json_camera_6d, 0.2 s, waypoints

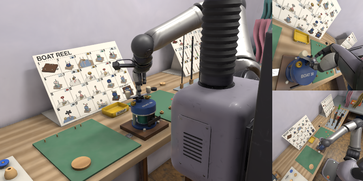R 9 2 833, 6 94 35, -9 -34 94, 13, tips 13 22 105, 13 57 106, 5 37 62, -8 34 55. Base. Camera 429, -5 -94 -35
{"arm": {"position": [0.009, 0.002, 0.833], "rotation": [-0.995, 0.085, -0.062, -0.087, -0.343, 0.935], "gripper": 0.013, "thumb": [0.013, 0.022, 0.105], "index": [0.013, 0.057, 0.106], "middle": [0.005, 0.037, 0.062], "ring": [-0.008, 0.034, 0.055]}, "base": [0.000, 0.000, 0.000]}

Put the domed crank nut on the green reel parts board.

{"arm": {"position": [0.010, 0.002, 0.834], "rotation": [-0.995, 0.085, -0.060, -0.086, -0.342, 0.936], "gripper": 0.012, "thumb": [0.013, 0.023, 0.105], "index": [0.012, 0.057, 0.106], "middle": [0.005, 0.037, 0.061], "ring": [-0.008, 0.034, 0.055]}, "base": [0.000, 0.000, 0.000]}
